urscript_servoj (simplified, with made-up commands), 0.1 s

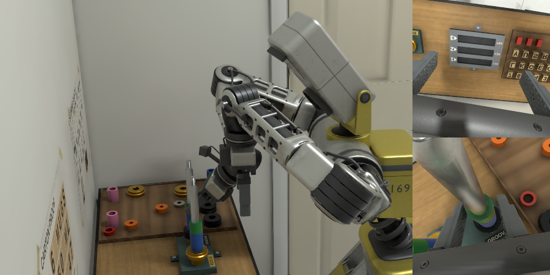R joints 112 23 -115 131 -125 89 124, 425 -96 129, 70 -17 -70, -23 -97 0, 42. L joints 146 59 -106 115 130 -107 58, 305 245 322, 0 0 -100, 0 100 0, 110. Torso joints 272. Base. Camera 363 1465 945, 1 -93 -37, -100 1 -5
right: servoj([1.9479, 0.4070, -1.9999, 2.2787, -2.1754, 1.5595, 2.1706])
right: rq_move(157)
left: servoj([2.5436, 1.0311, -1.8472, 2.0119, 2.2637, -1.8719, 1.0193])
left: rq_move(0)
set_torso([0.272])
set_base([0.000, 0.000, 0.0000])

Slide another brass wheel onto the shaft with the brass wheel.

right: servoj([1.9840, 0.4268, -1.9228, 2.3032, -2.0145, 1.5469, 2.1371])
left: servoj([2.5416, 1.0326, -1.8484, 2.0157, 2.2614, -1.8687, 1.0201])
set_torso([0.274])
set_base([0.000, 0.000, 0.0004])
